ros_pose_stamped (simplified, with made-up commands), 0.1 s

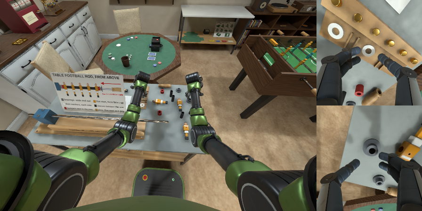R 710 -224 840, 10 6 -99, -50 87 0, 40, tips 0 -29 145, 12 28 146, -12 28 146. L 713 171 828, 0 0 -100, 87 49 0, 36, tips 0 27 145, 12 -26 147, -12 -26 147. Base. Camera 107 4 1543, 57 4 -82, 6 -100 0
right_pose: {position: {x: 0.7101, y: -0.2244, z: 0.8397}, orientation: {x: -0.258, y: 0.964, z: 0.015, w: 0.057}}
right_gripper: {position: 0.0400}
right_thumb: {thumb_x: 0.0000, thumb_y: -0.0290, thumb_z: 0.1455}
right_index: {index_x: 0.0115, index_y: 0.0281, index_z: 0.1464}
right_middle: {middle_x: -0.0115, middle_y: 0.0281, middle_z: 0.1464}
left_pose: {position: {x: 0.7128, y: 0.1707, z: 0.8284}, orientation: {x: -0.504, y: -0.864, z: 0.000, w: 0.001}}
left_gripper: {position: 0.0361}
left_thumb: {thumb_x: 0.0000, thumb_y: 0.0273, thumb_z: 0.1454}
left_index: {index_x: 0.0115, index_y: -0.0260, index_z: 0.1470}
left_middle: {middle_x: -0.0115, middle_y: -0.0258, middle_z: 0.1467}
base: {forward: 0.0000, left: 0.0000, turn_left: 0.000}

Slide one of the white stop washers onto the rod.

right_pose: {position: {x: 0.7041, y: -0.2239, z: 0.8367}, orientation: {x: -0.258, y: 0.964, z: 0.015, w: 0.057}}
right_gripper: {position: 0.0399}
right_thumb: {thumb_x: 0.0000, thumb_y: -0.0288, thumb_z: 0.1456}
right_index: {index_x: 0.0115, index_y: 0.0277, index_z: 0.1470}
right_middle: {middle_x: -0.0115, middle_y: 0.0277, middle_z: 0.1470}
left_pose: {position: {x: 0.7129, y: 0.1705, z: 0.8225}, orientation: {x: -0.504, y: -0.864, z: 0.000, w: 0.001}}
left_gripper: {position: 0.0360}
left_thumb: {thumb_x: 0.0000, thumb_y: 0.0268, thumb_z: 0.1458}
left_index: {index_x: 0.0115, index_y: -0.0257, index_z: 0.1471}
left_middle: {middle_x: -0.0115, middle_y: -0.0263, middle_z: 0.1471}
base: {forward: 0.0000, left: -0.0002, turn_left: 0.000}
